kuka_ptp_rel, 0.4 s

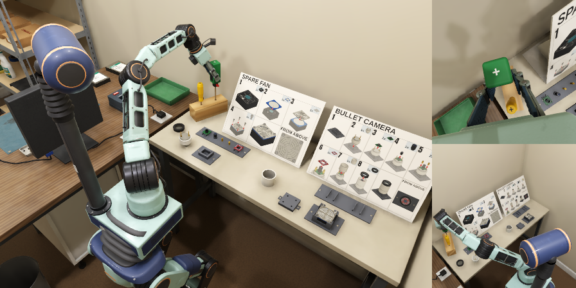R joints -49 53 -61 55 31 66 31, 719 199 219, 45 -19 -87, -41 -91 -1, 41. Torso joints 249. Base. Camera -424 -647 1008, 61 45 -66, 58 -81 -1

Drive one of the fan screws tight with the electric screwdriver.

PTP_REL {A1 -9.97, A2 -8.83, A3 -6.15, A4 16.35, A5 -4.38, A6 -3.18, A7 -0.05}
GRIP(27.6)
